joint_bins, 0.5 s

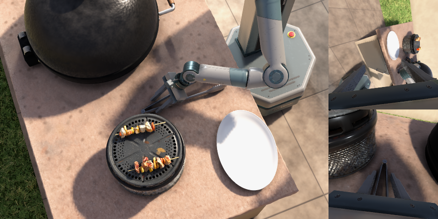R joints 56 4 106 111 151 57 -40, 286 -779 28, 3 -66 -75, -100 -4 0, 51. L joints 87 23 -81 70 -57 71 -150, 699 -20 312, -15 -69 -71, -15 -69 71, 128. Torso joints 865. Camera 1067 -931 2080, -34 8 -94, 36 93 -5

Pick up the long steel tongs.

125 130 129 122 130 124 130 102 128 128 128 128 128 128 128 255 128
